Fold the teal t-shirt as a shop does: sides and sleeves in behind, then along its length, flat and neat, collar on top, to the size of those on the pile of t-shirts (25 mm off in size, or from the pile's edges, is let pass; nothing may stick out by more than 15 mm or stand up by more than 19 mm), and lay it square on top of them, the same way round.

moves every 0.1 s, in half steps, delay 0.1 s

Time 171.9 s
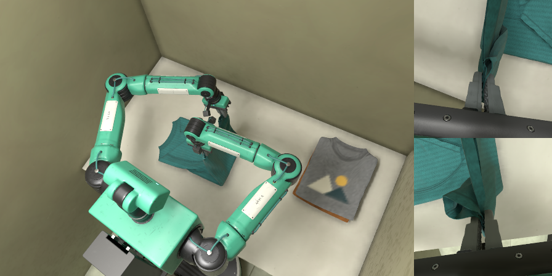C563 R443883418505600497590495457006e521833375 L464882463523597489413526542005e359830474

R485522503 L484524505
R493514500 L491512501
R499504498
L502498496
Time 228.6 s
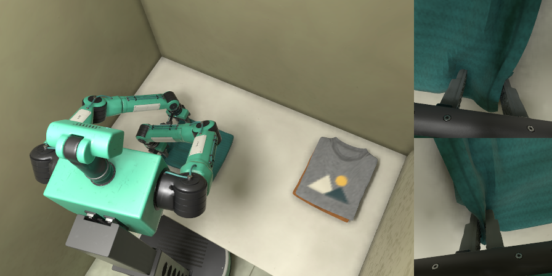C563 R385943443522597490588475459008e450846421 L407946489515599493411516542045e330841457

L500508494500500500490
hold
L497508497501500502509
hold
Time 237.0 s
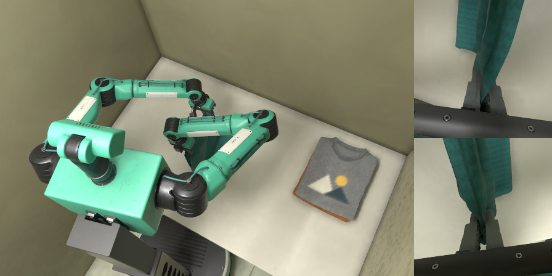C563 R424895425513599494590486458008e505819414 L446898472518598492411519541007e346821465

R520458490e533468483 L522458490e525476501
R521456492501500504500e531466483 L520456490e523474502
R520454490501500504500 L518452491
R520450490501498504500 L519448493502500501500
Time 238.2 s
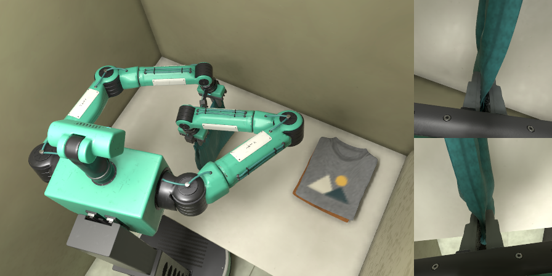C563 R440863422505600498592494461008e524798399 L460867469515599493409517539007e358805466

R511486503501494502500 L504486507500494500500
R513492503499492498500 L502492508502492499500
R517494502499490498500 L498492509502490499500
R519494503499486498500 L495494512500486500500
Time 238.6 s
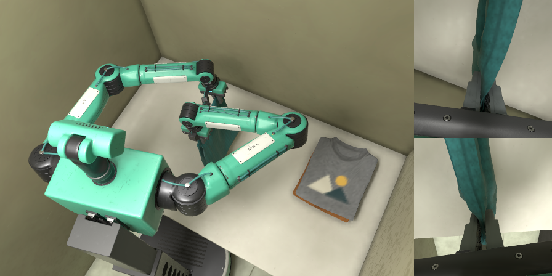C563 R443861423506600498594494465008e527795396 L461864471516599494408517535007e360802466

R522494504499482496500 L493494514500482500500
R526494503498480494500 L490494515500478500500
R528494505498478494500 L488494516500476500500
R531494506498474494500 L485494514502474499500
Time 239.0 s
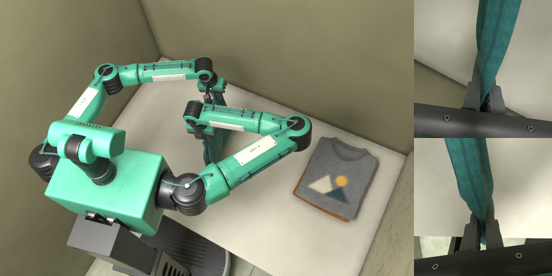C563 R449860424509600498597491479008e529794393 L460863474516599496404517521007e359802466

R531496508500472492500 L483494513502472499500
R534496510500470492500 L480494512499470498500
R534494510500468492500e510482483 L480496512499470498500e485494506
R534494510500468492500 L478496510500468500500
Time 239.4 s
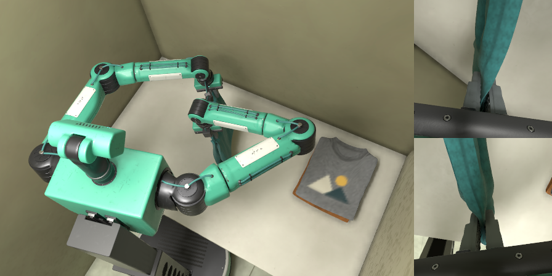C563 R457859426514599500599486500008e532792389 L457863478518598500402518500007e355801468

R534496511502468491500 L477496506500468500500
R534498511502468491500 L478496502500468500500
R533496514502468491500 L477496500500468500500
R529496515502470491500 L477496498500468500500
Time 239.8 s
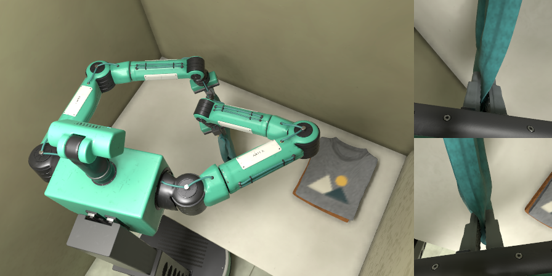C563 R465859429520598505595479524008e534789384 L453862479517598505405518476007e351800469

R526496514504470491500 L474498495500470500500
R524498512504470491500 L476498494500472500500
R522498511504472491500 L477498490500472500500
R520496511504474493500 L478498487500474500500
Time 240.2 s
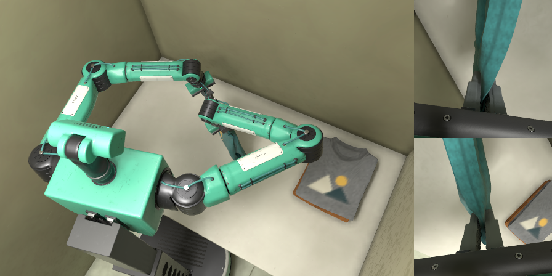C563 R472859433524596513585473544008e536788380 L448862478516598508412518455007e347800470

R515496510505476495500e505490488 L478498487500474500500
R513498509504476493500 L478496487500474500500e490496503
R513498511504474493500 L477496485500476500500e490494503
R511498511505476495500 L479498485500476500500
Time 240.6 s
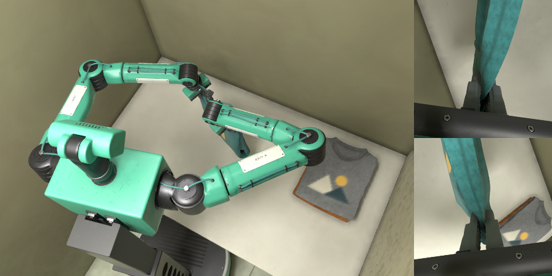C563 R476859435526594521574467559008e537786376 L444862476514598511423518439007e344800471

R509496512507476494500 L479498485500476500500
R509496512507476494500 L481498482500476500500
R508498512505476495500 L481498482500476500500
R506498513507476494500 L480498481500478500500
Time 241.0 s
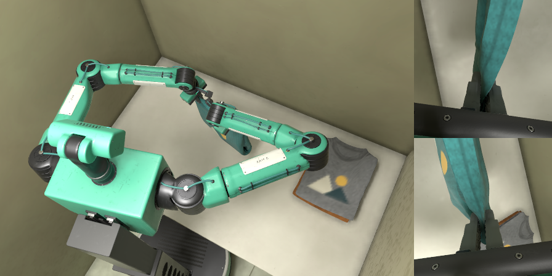C563 R479859439525592529561461569008e539786372 L440862472511598514436518426007e341800472

R506498513507478494500 L480498481502478499500
R504498514507478494500 L481498482502478499500
R502498514507478496500 L481498482500478500500
R501498512507478496500 L482498480500478500500
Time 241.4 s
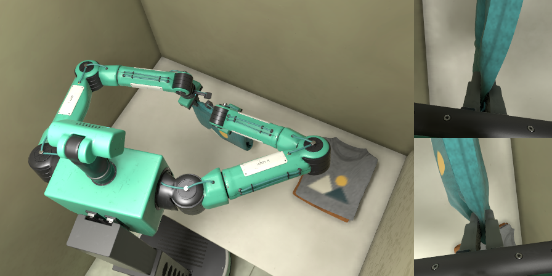C563 R480859442523590538546456577008e540786369 L436862469509598516449519416007e339801472

R501496512507480496500 L482498480500478500500
R499496513507480496500 L484498479500480500500
R497498513507480496500 L484498479502480499500
R497498511508480498500 L484498479502480499500
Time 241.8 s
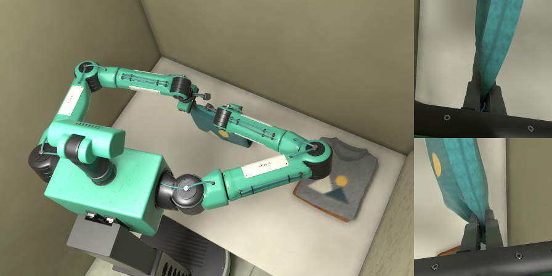C563 R481859445519587546533451581007e541786365 L433862465507598518463519409007e338802472

R497498511506480498500 L484498479500480500500e496500501
R497496511505482496500 L484496479500482500500e498500501
R494496510508482498500 L487496481502482499500e500502500
R494496510508482498500 L487498481502482499500e502504499
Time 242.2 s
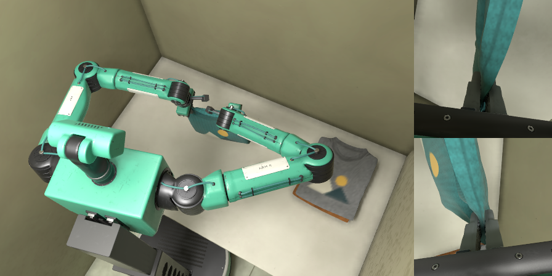C563 R480859448513585552521447582007e541787363 L430862460504598519476520405007e338802472

R494498508508484498500 L487498481500484500500e502504499
R492496508506486498500 L489498482500484500500
R492496508506486498500e500494500 L489498482500484500500
R492498508506486498500 L489498482502486499500
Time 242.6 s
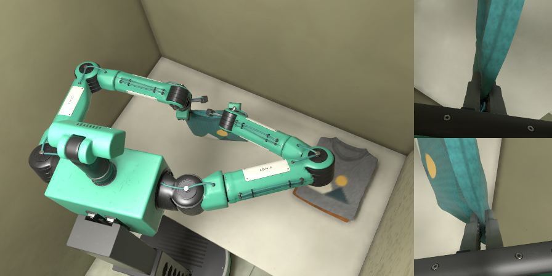C563 R480859451507582557511443581007e542787360 L428862457502598520489520403007e338803472

R491498505506486498500 L489498482502488499500
R491498505506486498500 L489498482500488500500
R493496504506488500500 L491498484500488500500
L493498489500492500500
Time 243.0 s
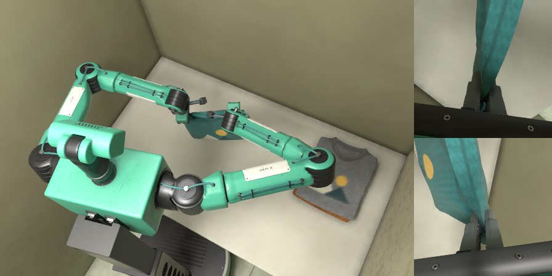C563 R478859452501579561502439579007e542787359 L427862453500598521498521402007e338804471

R498498499
R496498499499498498500
hold
hold
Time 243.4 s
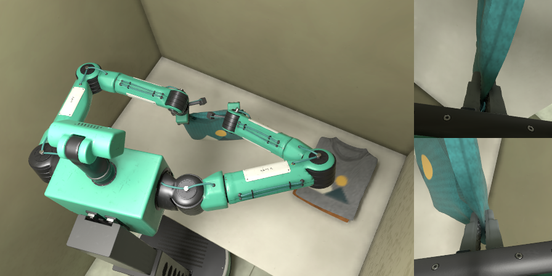C563 R478859453500579561500439579007e542787358 L426862452500598521500521402007e339805471

hold
hold
L495498497
R495496497
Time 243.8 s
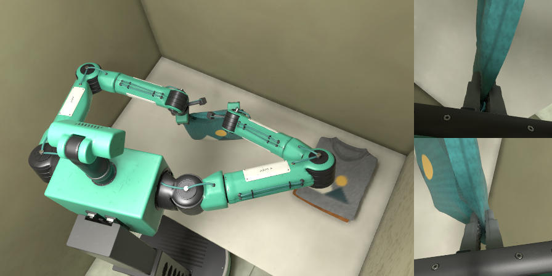C563 R478859453500579561500439579007e542787358 L426862452500598521500521402007e339805471

hold
L496498499
hold
hold
hold
